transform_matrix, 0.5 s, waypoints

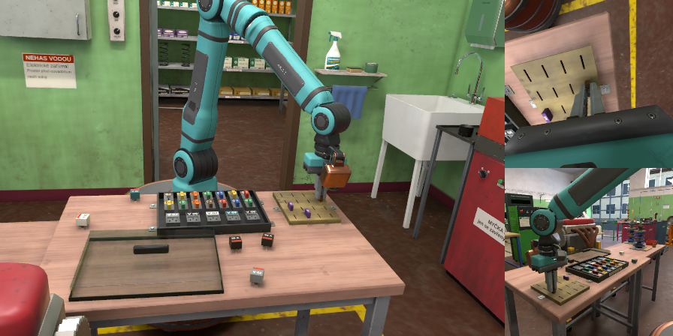R 635 71 35, 0 0 -100, 45 89 0, 7. Camera 1367 -802 532, -72 60 -36, 62 78 7
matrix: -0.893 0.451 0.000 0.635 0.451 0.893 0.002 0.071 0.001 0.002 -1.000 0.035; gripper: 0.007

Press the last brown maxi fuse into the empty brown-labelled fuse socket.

matrix: -0.893 0.451 0.001 0.596 0.451 0.893 0.003 0.003 0.000 0.003 -1.000 0.080; gripper: 0.000
